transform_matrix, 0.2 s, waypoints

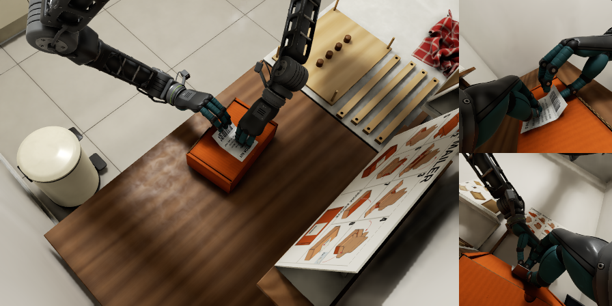R 130 -120 114, 81 31 -50, 47 17 87, 28, tips 15 24 124, 21 66 125, 4 67 125, -13 67 122. L 185 -95 88, 1 -28 -96, -39 88 -26, 0, tips 14 -45 124, 22 -51 126, 4 -50 125, -12 -47 121. Base. Camera 580 -443 1079, -34 27 -90, 53 84 5
right matrix: -0.355 0.466 0.810 0.130 0.935 0.172 0.310 -0.120 0.006 0.868 -0.497 0.114; gripper: 0.028; thumb: 0.015 0.024 0.124; index: 0.021 0.066 0.125; middle: 0.004 0.067 0.125; ring: -0.013 0.067 0.122
left matrix: -0.921 -0.390 0.005 0.185 -0.375 0.883 -0.282 -0.095 0.105 -0.262 -0.959 0.088; gripper: 0.000; thumb: 0.014 -0.045 0.124; index: 0.022 -0.051 0.126; middle: 0.004 -0.050 0.125; ring: -0.012 -0.047 0.121
base: 0.000 0.000 0.000

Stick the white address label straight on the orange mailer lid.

right matrix: -0.354 0.466 0.811 0.128 0.935 0.172 0.310 -0.121 0.006 0.868 -0.497 0.114; gripper: 0.027; thumb: 0.015 0.025 0.125; index: 0.021 0.065 0.125; middle: 0.005 0.067 0.125
left matrix: -0.921 -0.390 -0.005 0.182 -0.374 0.886 -0.275 -0.093 0.111 -0.251 -0.962 0.077; thumb: 0.015 -0.050 0.122; index: 0.021 -0.045 0.124; middle: 0.005 -0.046 0.125
